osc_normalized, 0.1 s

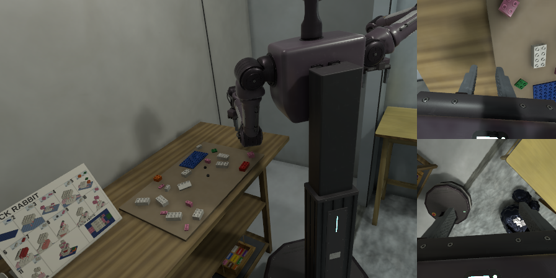R 369 -491 299, 0 0 -100, 0 -100 0, 110. L 501 200 142, 0 0 -100, -50 86 0, 31. Base. Camera -957 487 864, 89 -6 -46, -15 -98 -15

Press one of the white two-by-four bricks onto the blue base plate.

[0.000, 0.000, 0.000, 0.000, 0.000, 0.000, -1.00, -0.067, 0.105, -0.069, 0.007, 0.010, 0.067, 0.43, 0.000, 0.000, 0.000]
